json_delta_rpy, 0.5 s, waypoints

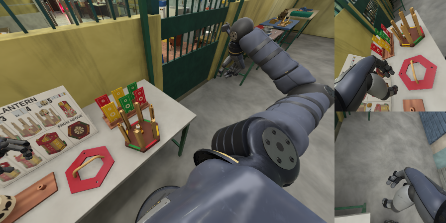R 318 -642 277, 26 16 -95, -41 -88 -26, 36, tips 15 21 124, 24 72 125, 6 72 125, -10 40 66, -21 39 60. L 497 221 236, 0 -1 -100, -37 93 -1, 29, tips 15 -24 124, 23 -68 125, 6 -68 125, -10 -41 66, -21 -39 60. Base. Camera 109 -52 597, 49 -44 -75, -66 -75 0

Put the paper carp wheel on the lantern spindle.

{"right": {"position": {"x": -0.1, "y": -0.1, "z": 0.0}, "thumb": {"thumb_x": 0.2, "thumb_y": -0.3, "thumb_z": 0.0}, "index": {"index_x": 0.0, "index_y": 0.1, "index_z": 0.0}, "middle": {"middle_x": 0.0, "middle_y": 0.1, "middle_z": 0.0}, "ring": {"ring_x": -0.1, "ring_y": 0.0, "ring_z": 0.1}, "little": {"little_x": 0.2, "little_y": -0.1, "little_z": 0.0}}, "left": {"position": {"x": 12.3, "y": 116.4, "z": -43.4}, "rotation": {"roll": 0.4, "pitch": 0.0, "yaw": 6.3}, "thumb": {"thumb_x": 0.1, "thumb_y": -0.6, "thumb_z": 0.9}, "index": {"index_x": 0.4, "index_y": -0.9, "index_z": 0.1}, "middle": {"middle_x": 0.0, "middle_y": -0.3, "middle_z": 0.0}, "ring": {"ring_x": 0.0, "ring_y": -0.4, "ring_z": 0.2}, "little": {"little_x": 0.2, "little_y": 0.0, "little_z": 0.6}}}
